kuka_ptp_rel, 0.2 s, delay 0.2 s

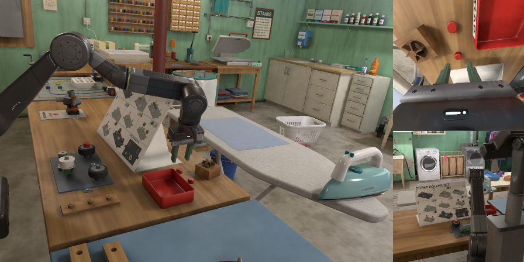R joints 16 56 42 15 86 -107, 695 -190 59, 1 26 -97, -100 2 0, 40. Torso joints 382. Base. Camera 243 -1029 501, 49 81 -34, 87 -49 9

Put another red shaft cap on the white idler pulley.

PTP_REL {A1 -0.07, A2 0.80, A3 1.09, A4 0.06, A5 -1.84, A6 -0.41}
